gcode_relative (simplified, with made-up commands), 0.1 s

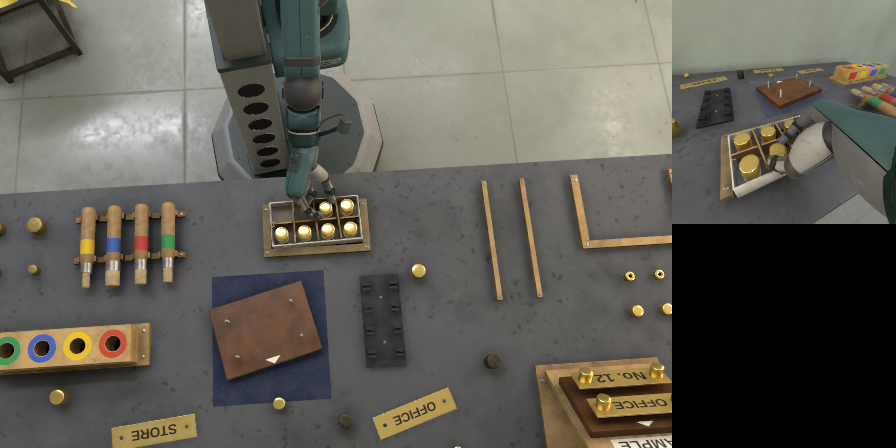R 0 -467 42, 39 -48 -79, -78 -63 0, 13, tips 16 27 124, 15 65 126, 7 45 64. Base. Camera -61 -824 1207, 6 26 -96, 98 -21 1

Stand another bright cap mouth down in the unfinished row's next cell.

G91 G1 X0.0 Y0.0 Z0.0 A0.0 B0.0 C0.0 S15.1
M100 (thumb) 0.0 -1.2 0.1
M100 (index) 0.0 1.3 0.2
